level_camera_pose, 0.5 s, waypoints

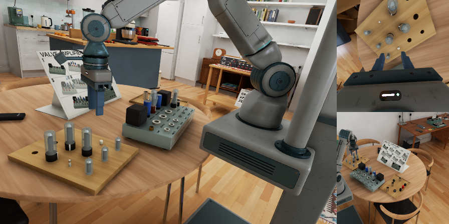R -189 235 581, 1 100 0, -64 1 77, 47. Base. Camera 1128, 5 35 93, 99 -13 0
R453559395501600500436501577047 B500500500

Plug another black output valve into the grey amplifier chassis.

R448567388500600500432500574047
